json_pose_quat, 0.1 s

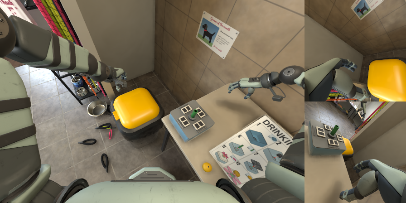R 511 -432 166, 0 1 -100, 53 85 1, 64, tips 13 1 105, 20 77 105, 6 77 105, -8 34 55. L 548 150 203, 1 0 -100, -98 20 -1, 64, tips 13 -1 105, 20 -78 105, 5 -77 105, -8 -34 56. Base. Head 0 57. Camera 125 -2 700, 54 0 -84, 0 -100 0
{"right": {"position": [0.511, -0.432, 0.166], "rotation": [0.000, -0.275, -0.961, -0.004], "gripper": 0.064, "thumb": [0.013, 0.001, 0.105], "index": [0.020, 0.077, 0.105], "middle": [0.006, 0.077, 0.105], "ring": [-0.008, 0.034, 0.055]}, "left": {"position": [0.548, 0.150, 0.203], "rotation": [0.005, -0.632, 0.775, -0.003], "gripper": 0.064, "thumb": [0.013, -0.001, 0.105], "index": [0.020, -0.078, 0.105], "middle": [0.005, -0.077, 0.105], "ring": [-0.008, -0.034, 0.056]}, "base": [0.000, 0.000, 0.000], "head": [-0.001, 0.998]}

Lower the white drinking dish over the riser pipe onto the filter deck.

{"right": {"position": [0.499, -0.461, 0.160], "rotation": [-0.004, -0.354, -0.935, -0.006], "thumb": [0.013, 0.000, 0.105]}, "left": {"gripper": 0.063, "thumb": [0.013, -0.002, 0.105], "middle": [0.006, -0.077, 0.105], "ring": [-0.008, -0.034, 0.055]}, "base": [0.000, 0.000, -0.001], "head": [-0.003, 0.997]}
